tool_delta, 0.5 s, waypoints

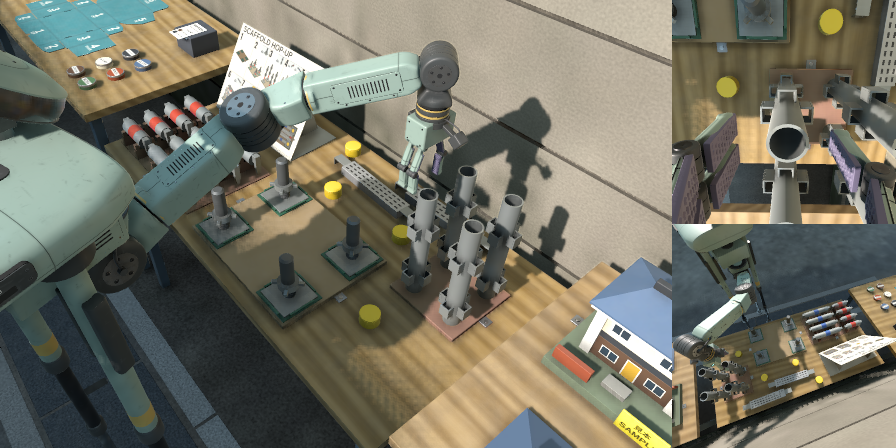R 183 735 910, -1 100 0, 77 1 63, 72. Base. Camera 1770, 0 69 72, 100 0 0

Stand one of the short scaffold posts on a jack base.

R480502500499499500500 B500500500
